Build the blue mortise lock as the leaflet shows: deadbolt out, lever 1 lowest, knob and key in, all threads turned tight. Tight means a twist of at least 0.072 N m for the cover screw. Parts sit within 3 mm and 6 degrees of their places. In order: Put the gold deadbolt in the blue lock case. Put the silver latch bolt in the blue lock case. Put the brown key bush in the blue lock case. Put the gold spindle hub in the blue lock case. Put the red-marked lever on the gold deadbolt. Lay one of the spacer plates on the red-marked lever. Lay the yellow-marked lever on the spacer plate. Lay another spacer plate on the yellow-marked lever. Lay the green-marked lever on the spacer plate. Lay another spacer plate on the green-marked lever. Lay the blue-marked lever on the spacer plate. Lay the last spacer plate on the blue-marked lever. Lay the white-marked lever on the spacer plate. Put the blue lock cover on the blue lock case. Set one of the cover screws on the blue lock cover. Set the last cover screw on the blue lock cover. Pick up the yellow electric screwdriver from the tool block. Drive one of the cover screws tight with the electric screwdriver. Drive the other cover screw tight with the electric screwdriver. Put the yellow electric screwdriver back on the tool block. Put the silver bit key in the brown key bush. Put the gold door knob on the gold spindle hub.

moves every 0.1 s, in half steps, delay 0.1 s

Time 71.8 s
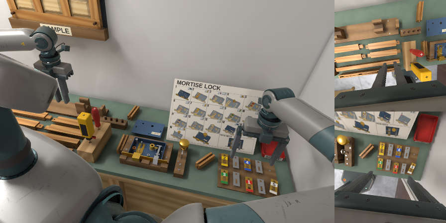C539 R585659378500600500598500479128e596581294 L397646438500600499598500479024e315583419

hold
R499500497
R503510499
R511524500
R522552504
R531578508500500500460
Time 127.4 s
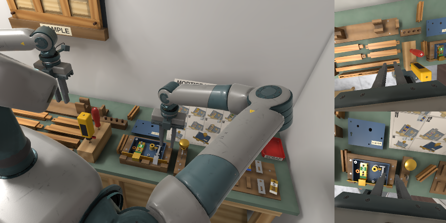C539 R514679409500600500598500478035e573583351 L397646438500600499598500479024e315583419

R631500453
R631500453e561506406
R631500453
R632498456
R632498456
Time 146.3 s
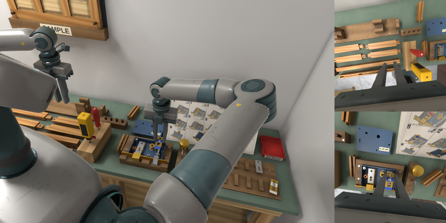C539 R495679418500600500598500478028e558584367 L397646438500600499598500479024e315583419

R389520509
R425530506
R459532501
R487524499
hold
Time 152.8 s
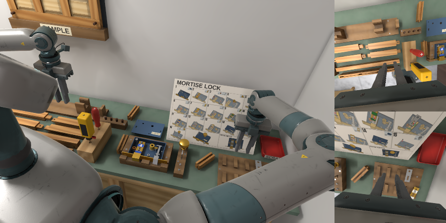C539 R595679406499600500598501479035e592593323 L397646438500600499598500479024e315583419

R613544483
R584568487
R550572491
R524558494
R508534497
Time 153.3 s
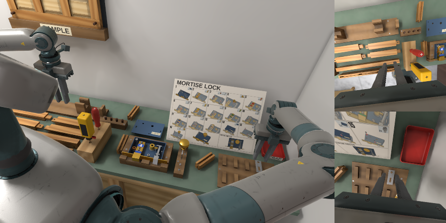C539 R612690403499600499598501479035e592599323 L397646438500600499598500479024e315583419

hold
hold
hold
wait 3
R498498499
hold
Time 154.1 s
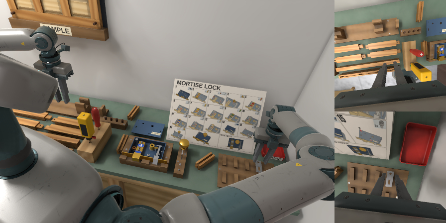C539 R612693403500600500598500479035e592602324 L397646438500600499598500479024e315583419

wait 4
R499506497
R499516497
R499522497
R501522498
R501514498
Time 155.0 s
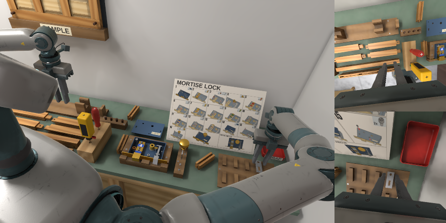C539 R612696403500600500598500479035e592603324 L397646438500600499598500479024e315583419

hold
R499500497
R499498497500500500487
hold
hold
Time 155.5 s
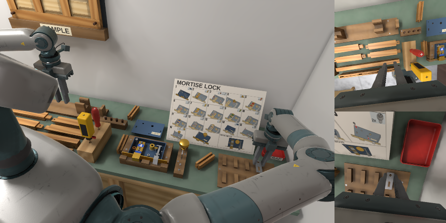C539 R612697403500600500598500479026e592604325 L397646438500600499598500479024e315583419

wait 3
R499486497
R499472497
R499442497e499466497
R494420500
R467408502
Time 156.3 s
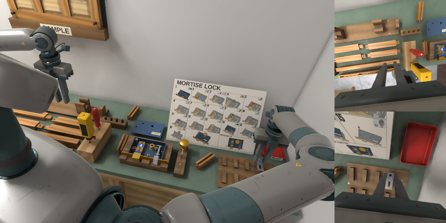C539 R612690403500600500598500479026e592600323 L397646438500600499598500479024e315583419

R433414507
R398442510
R375468513e493470508
R364488515e490480522
R361496516e486484531
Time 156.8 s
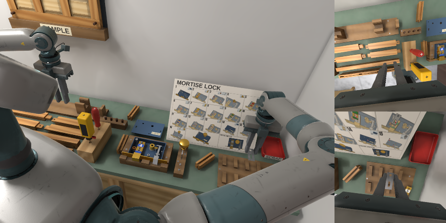C539 R596679405500600500598500479026e592593322 L397646438500600499598500479024e315583419

R359498515e483488539
R359498515e479486543
R358498514e475484548
R359498515
R359498515
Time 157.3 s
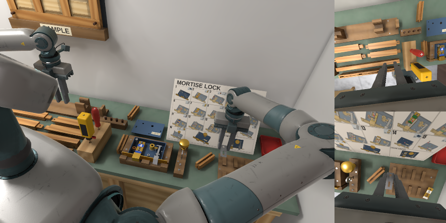C539 R564679409500600500598500478026e587588331 L397646438500600499598500479024e315583419

R359498515
R360500513e459490570
R360500513
R362498514
R361498516
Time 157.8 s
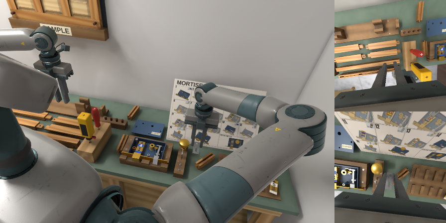C539 R536679413500600500598500478026e579586345 L397646438500600499598500479024e315583419

R361498516e438494579
R362498514e431494581
R360498513e425492580
R360498513e422494577
R360498513
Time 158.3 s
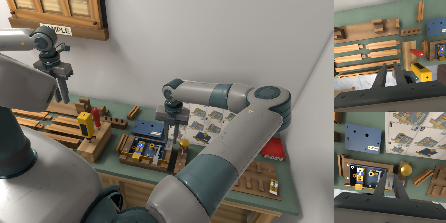C539 R507679417500600500598500479026e565584361 L397646438500600499598500479024e315583419

R364500515
R374510512
R389520511
R423530505
R458532503
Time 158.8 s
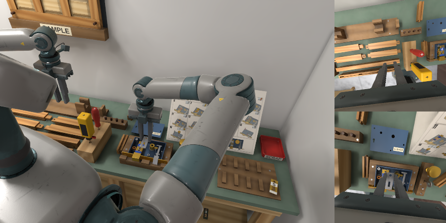C539 R482682419500600499598500479026e548586374 L397646438500600499598500479024e315583419

R487524499
hold
hold
R499498497
hold
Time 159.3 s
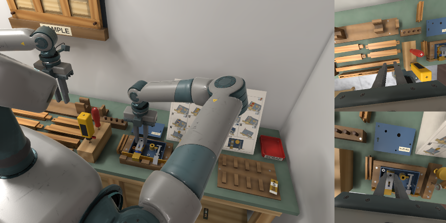C539 R480685420500600500598500479026e547588376 L397646438500600499598500479024e315583419

hold
hold
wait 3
Re497496501
R503498497
hold
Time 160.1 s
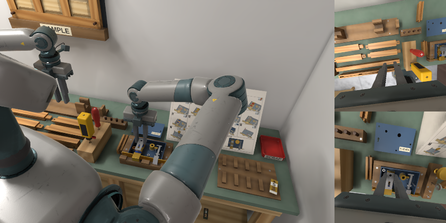C539 R480685420500600500598500479026e547588376 L397646438500600499598500479024e315583419

hold
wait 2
R501502496
R501504496498500499500
R501512496
R501516498
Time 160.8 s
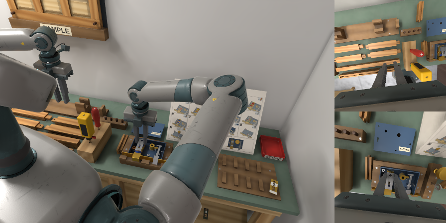C539 R481685420500600499598500479026e547588376 L397646438500600499598500479024e315583419

R501516498
R501512498
hold
hold
hold
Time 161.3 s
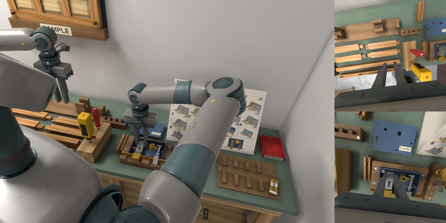C539 R480689420500600499598500479026e546590376 L397646438500600499598500479024e315583419

hold
R501498498500500500510
R501498498500500500503
hold
hold
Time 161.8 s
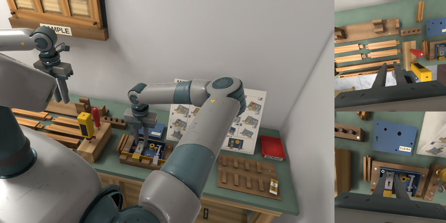C539 R480689420500600499598500479029e546590376 L397646438500600499598500479024e315583419

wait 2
R501488496
R501476496
R504456495
R511444493
R547450484500502500500e537468469
R585468472500504500500e567474448
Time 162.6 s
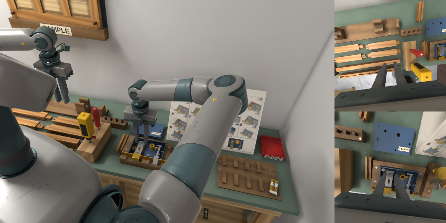C539 R481682419500600499598500479029e549585374 L397646438500600499598500479024e315583419

R619484464500506500500
R633494459500508500508
R637498456500508500500
R637498456500508500500e589500412
R637498456500506500500e584500408
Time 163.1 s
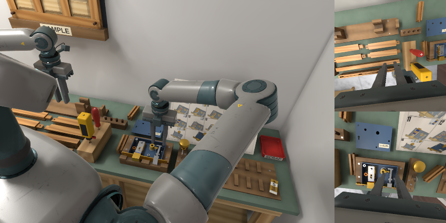C539 R503679413500600499597500475037e564584362 L397646438500600499598500479024e315583419

R638498458500506500500e579502406
R638498458500506500500e572506405
R639500456501506498500e566508405
R639500456501506498500e559510407
R637498456501506498500e555512405
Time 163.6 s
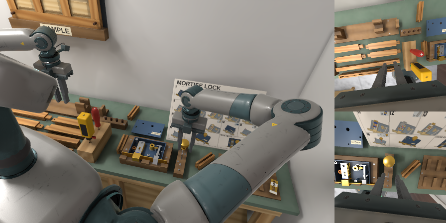C539 R534679404499600500595500470037e583584338 L397646438500600499598500479024e315583419

R637498456500508500500e547512409
R637498456500508500500e542514411
R639498456500508500500e536514415
R638498458501506498500e531512420
R638498458501506498500
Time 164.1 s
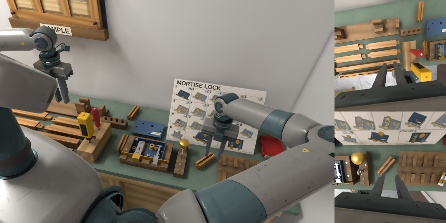C539 R562679396499600500594501465037e592587318 L397646438500600499598500479024e315583419

R639500456501506498500
R639498456501508498500
R639500456e515514444
R636498457499506497500e511512455
R636500457499506497500e508510462
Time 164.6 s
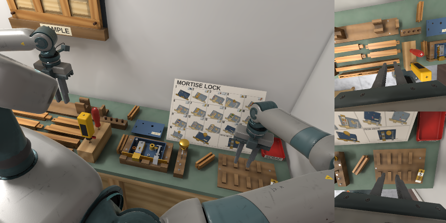C539 R588679388499600500592501461037e596590306 L397646438500600499598500479024e315583419

R633504459501508498500e508516469
R630516457500508500500e506520479
R610542465
R583566474501504498500
R547572484
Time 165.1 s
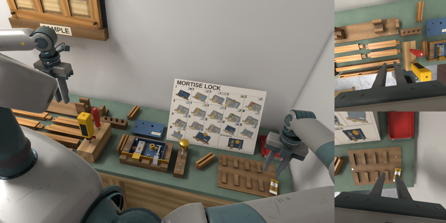C539 R616683380499600500590501457037e598595300 L397646438500600499598500479024e315583419

R523558491
R506532496
hold
R498502499
hold
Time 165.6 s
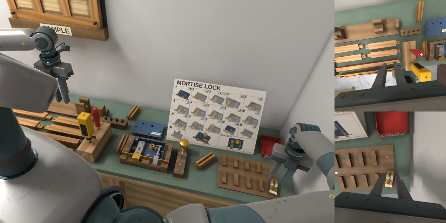C539 R621693378500600500590500456037e598599300 L397646438500600499598500479024e315583419

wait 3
R498498499
hold
hold
R498498499
hold
hold
R498508499
R499516497
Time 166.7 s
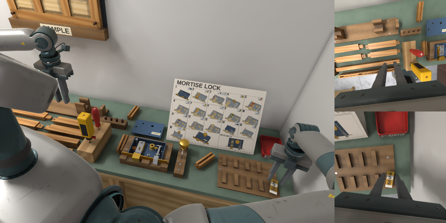C539 R621693379500600500590500456037e598599301 L397646438500600499598500479024e315583419

R499524497
R499522497
R498516499
hold
hold
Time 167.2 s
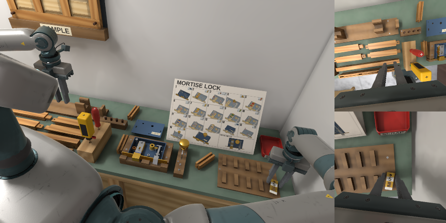C539 R621697379500600500590500456037e598601301 L398646438500600499598500479024e315583419

hold
R499498497500500500486
hold
hold
hold
